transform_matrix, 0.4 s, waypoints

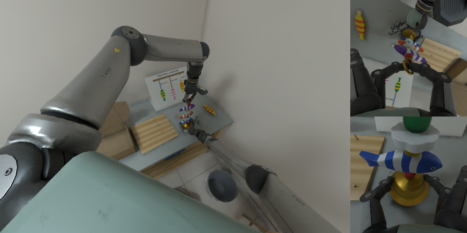R 648 149 30, 55 68 -49, 81 -57 11, 64, tips 0 -42 146, 23 103 128, 0 39 147, -23 103 128. L 652 152 290, 0 1 -100, -94 35 1, 0, tips 0 11 129, 23 -101 131, 0 -4 130, -23 -102 130. Base. Head 23 52. Camera 124 29 809, 57 24 -79, 39 -92 0
right matrix: 0.204 0.813 0.546 0.648 0.458 -0.572 0.681 0.149 0.865 0.111 -0.489 0.030; gripper: 0.064; thumb: 0.000 -0.042 0.146; index: 0.023 0.103 0.128; middle: 0.000 0.039 0.147; ring: -0.023 0.103 0.128
left matrix: -0.352 -0.936 -0.003 0.652 -0.936 0.352 0.009 0.152 -0.008 0.006 -1.000 0.290; gripper: 0.000; thumb: 0.000 0.011 0.129; index: 0.023 -0.101 0.131; middle: 0.000 -0.004 0.130; ring: -0.023 -0.102 0.130
base: 0.000 0.000 0.000
head: 0.399 0.901

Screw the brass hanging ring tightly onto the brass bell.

right matrix: 0.205 0.813 0.545 0.647 0.463 -0.571 0.678 0.149 0.862 0.114 -0.494 0.026; gripper: 0.049; thumb: 0.000 -0.036 0.145; middle: 0.000 0.027 0.146
left matrix: -0.960 -0.281 0.002 0.652 -0.281 0.960 0.002 0.152 -0.002 0.001 -1.000 0.288; thumb: 0.000 0.002 0.123; index: 0.023 -0.098 0.133; middle: 0.000 0.009 0.121; ring: -0.023 -0.099 0.133
